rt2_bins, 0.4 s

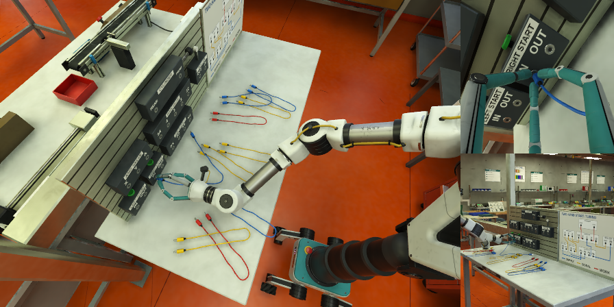R 824 -15 82, 97 -7 -23, -23 1 -97, 14, tips 0 -17 200, 11 1 196, -12 0 196. Base. Camera 480 235 899, 14 -47 -87, -95 -31 2

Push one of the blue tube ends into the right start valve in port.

0 128 128 128 128 125 127 238 128 128 128 128 128 128 130 129 128 128 128 128
